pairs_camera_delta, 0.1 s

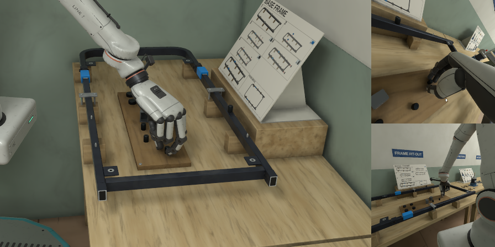R -55 61 1469, -2 90 43, 85 25 -47, 18, tips 22 47 177, 34 85 178, 9 86 178, -14 57 94, -30 56 84. Base. Camera 764, 6 -89 -45

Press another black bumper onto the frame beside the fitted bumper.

position x=+0 y=+0 z=+0 grip=-10 thumb thumb_x=+0 thumb_y=+6 thumb_z=+0 index index_x=+0 index_y=-6 index_z=+0 middle middle_x=+0 middle_y=-6 middle_z=+0 ring ring_x=+0 ring_y=+0 ring_z=+0 little little_x=+0 little_y=+0 little_z=-1 | base forward=+0 left=+0 turn_left=+0.0
